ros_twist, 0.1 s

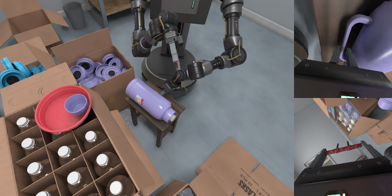R 614 28 800, 85 32 -41, -48 18 -86, 105. L 530 -25 439, 16 -51 -84, 75 -50 44, 21. Camera 1130 4 1277, -55 -12 -83, -19 98 -1

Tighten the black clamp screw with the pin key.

right_twist: {linear: {x: 0.000, y: 0.000, z: 0.000}, angular: {x: 0.00, y: 0.00, z: 0.00}}
right_gripper: {position: 0.096}
left_twist: {linear: {x: 0.009, y: -0.022, z: -0.036}, angular: {x: 0.00, y: 0.00, z: 0.00}}
left_gripper: {position: 0.021}
